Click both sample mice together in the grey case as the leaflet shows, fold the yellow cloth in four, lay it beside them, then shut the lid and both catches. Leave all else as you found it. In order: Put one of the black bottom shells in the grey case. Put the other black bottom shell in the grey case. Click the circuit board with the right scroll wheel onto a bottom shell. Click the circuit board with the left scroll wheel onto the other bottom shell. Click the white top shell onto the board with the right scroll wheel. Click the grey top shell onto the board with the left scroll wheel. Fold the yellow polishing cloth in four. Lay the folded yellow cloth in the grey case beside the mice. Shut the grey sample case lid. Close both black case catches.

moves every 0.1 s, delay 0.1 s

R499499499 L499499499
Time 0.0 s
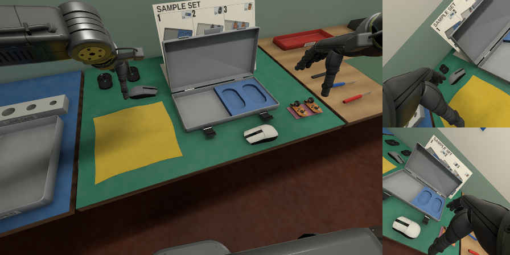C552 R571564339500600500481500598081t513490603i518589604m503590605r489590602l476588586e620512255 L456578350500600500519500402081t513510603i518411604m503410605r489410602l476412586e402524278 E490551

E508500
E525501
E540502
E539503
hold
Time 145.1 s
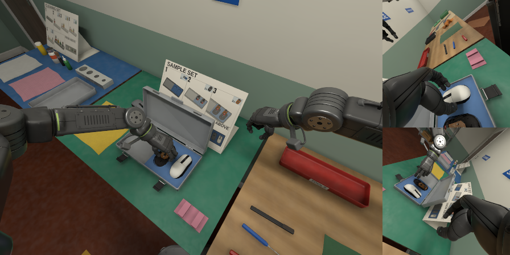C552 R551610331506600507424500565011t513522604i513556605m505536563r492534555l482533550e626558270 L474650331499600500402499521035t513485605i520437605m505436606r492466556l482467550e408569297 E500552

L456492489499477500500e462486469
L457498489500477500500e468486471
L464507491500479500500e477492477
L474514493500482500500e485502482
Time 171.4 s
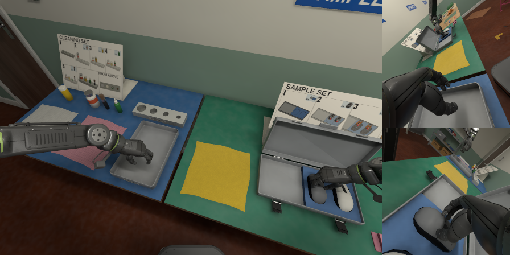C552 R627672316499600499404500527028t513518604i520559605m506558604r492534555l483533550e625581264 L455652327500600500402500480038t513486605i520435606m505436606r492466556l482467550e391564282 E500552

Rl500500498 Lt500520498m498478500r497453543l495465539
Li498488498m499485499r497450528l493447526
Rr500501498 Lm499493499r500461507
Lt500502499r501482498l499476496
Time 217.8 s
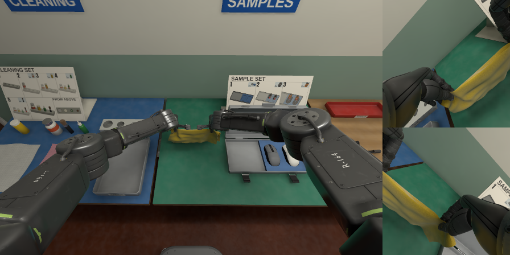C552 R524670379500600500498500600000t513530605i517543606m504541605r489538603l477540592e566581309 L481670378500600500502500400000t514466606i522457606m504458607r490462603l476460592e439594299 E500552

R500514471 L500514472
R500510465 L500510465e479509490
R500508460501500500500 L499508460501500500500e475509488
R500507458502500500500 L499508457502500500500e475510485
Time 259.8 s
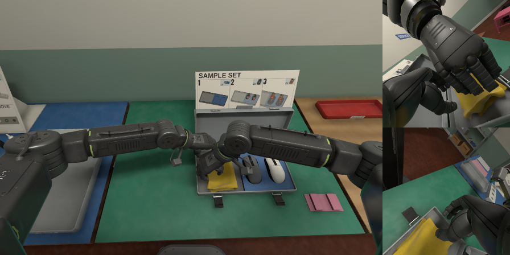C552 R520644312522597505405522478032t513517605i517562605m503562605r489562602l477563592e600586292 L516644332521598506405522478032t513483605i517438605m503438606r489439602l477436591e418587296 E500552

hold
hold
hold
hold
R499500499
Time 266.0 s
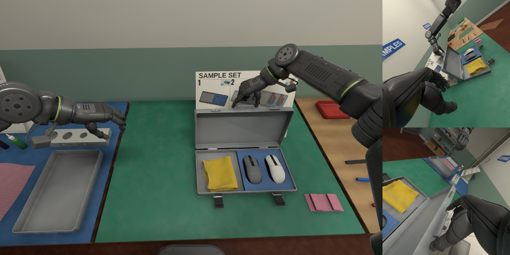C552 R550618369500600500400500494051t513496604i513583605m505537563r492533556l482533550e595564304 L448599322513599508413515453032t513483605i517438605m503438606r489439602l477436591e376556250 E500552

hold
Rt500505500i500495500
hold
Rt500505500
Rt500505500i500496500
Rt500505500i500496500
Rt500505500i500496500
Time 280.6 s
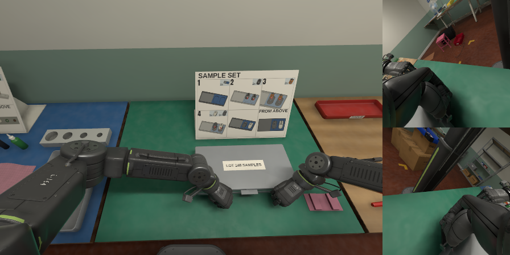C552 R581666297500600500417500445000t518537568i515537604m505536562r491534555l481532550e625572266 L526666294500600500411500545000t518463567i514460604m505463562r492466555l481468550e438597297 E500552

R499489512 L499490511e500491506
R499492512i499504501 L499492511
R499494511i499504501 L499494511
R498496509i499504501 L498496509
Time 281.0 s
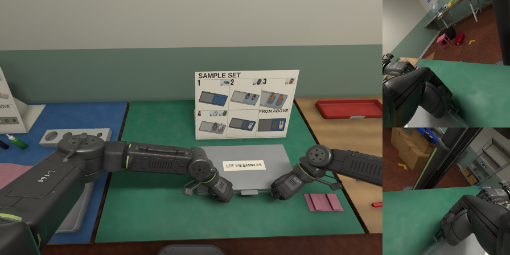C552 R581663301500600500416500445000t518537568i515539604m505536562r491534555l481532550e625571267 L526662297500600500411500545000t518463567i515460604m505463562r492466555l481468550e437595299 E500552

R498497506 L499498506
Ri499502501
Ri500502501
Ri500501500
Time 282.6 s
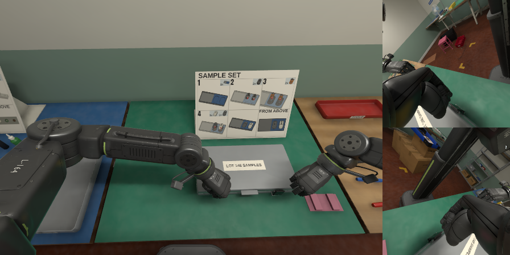C552 R588640297500600501416500445000t518537568i515540604m505536562r491534555l481532550e631560255 L519639294500600501410500545000t518463567i515460604m505463562r492466555l481468550e428584302 E500552

R512484493 L486484491
hold
R501498499
hold
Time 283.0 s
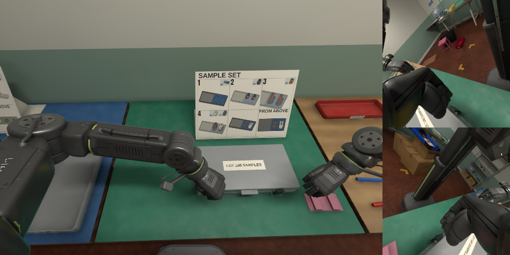C552 R592634296500600500417500445000t518537568i515540604m505536562r491534555l481532550e632557250 L515634291500600501411500545000t518463567i515460604m505463562r492466555l481468550e422580302 E500552

hold
hold
hold
hold
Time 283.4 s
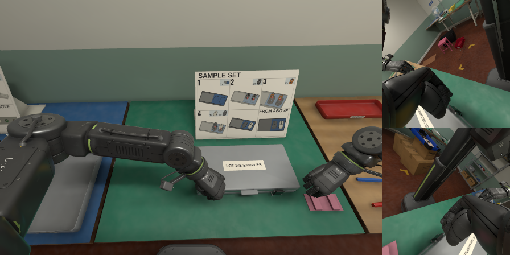C552 R592634296500600500417500445000t518537568i515540604m505536562r491534555l481532550e632557249 L515634291500600500411500545000t518463567i515460604m505463562r492466555l481468550e422580302 E500552

hold
hold
hold
hold
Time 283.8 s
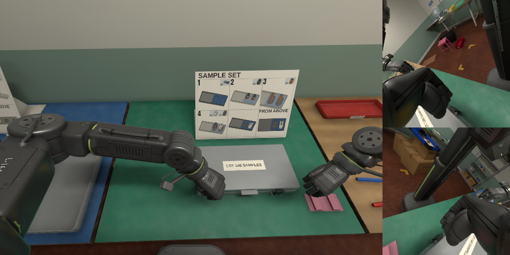C552 R592634296500600500417500445000t518537568i515540604m505536562r491534555l481532550e632557249 L515634291500600500411500545000t518463567i515460604m505463562r492466555l481468550e422580302 E500552

done
